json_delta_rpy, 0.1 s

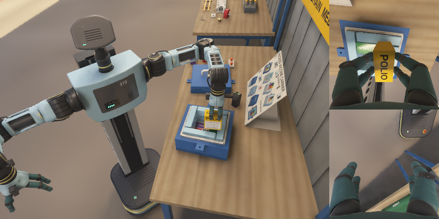R 306 -466 263, 0 0 -100, 0 100 0, 112, tips 19 -66 131, 19 66 131, -19 66 131, -19 -66 131. L 387 356 237, 1 1 -100, 71 -71 0, 38, tips 19 27 131, 19 -28 131, -19 -27 131, -19 27 131. Base. Camera 900 -170 991, -64 32 -70, 53 84 -10

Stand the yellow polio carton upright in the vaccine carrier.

{"left": {"position": {"x": -1.3, "y": -1.4, "z": 0.0}, "rotation": {"roll": 0.0, "pitch": 0.1, "yaw": -0.6}, "grip": 0.21}}
